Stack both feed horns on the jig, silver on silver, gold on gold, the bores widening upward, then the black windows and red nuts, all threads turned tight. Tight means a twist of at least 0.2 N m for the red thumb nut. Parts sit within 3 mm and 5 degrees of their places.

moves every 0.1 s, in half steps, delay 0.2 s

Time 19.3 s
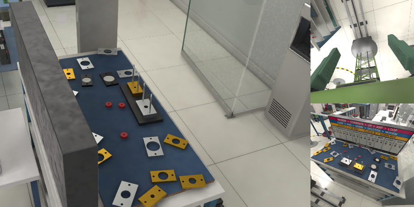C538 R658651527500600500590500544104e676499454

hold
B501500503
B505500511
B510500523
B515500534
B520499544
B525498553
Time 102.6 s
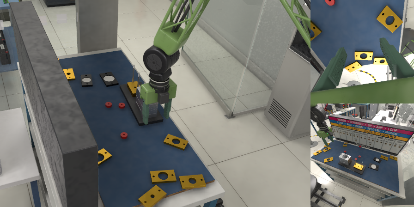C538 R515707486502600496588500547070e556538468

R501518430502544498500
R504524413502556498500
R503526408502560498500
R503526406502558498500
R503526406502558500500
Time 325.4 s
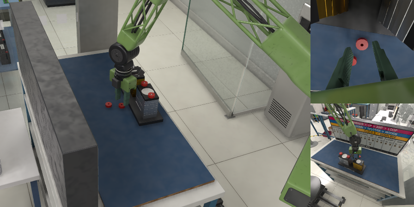C538 R481739545500600500572500431040e530574516

R500522502
R500510500
hold
R500500500500500500460
hold
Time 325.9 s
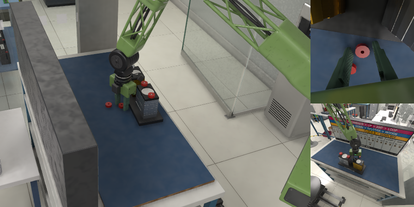C538 R481745545500600500572500431040e528579518

hold
hold
hold
hold
hold
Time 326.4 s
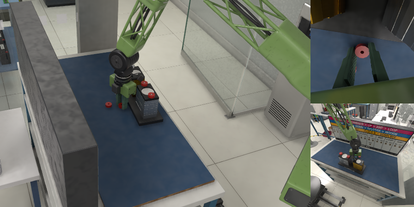C538 R481745545500600500572500431026e528579518

hold
R500472500500488500500
R502444502500472500500
R506428504500454500500
R507430508500442500500
R507438510500436500500
R511448509500434500500
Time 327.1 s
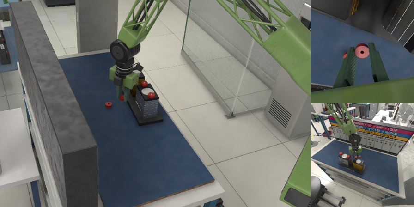C538 R482733545500600500588500452026e532571516

R509458511500432500500
R509464511500432498500
R509466511500434498500
R511468511500434500500
R511470511500434500500
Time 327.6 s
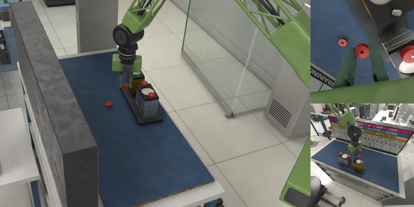C538 R485720548500600500599500513026e539561515

R511472511500434500500
R511476511500432500500
R511478513500432500500
R511478513500434500500
R511478511500434500500
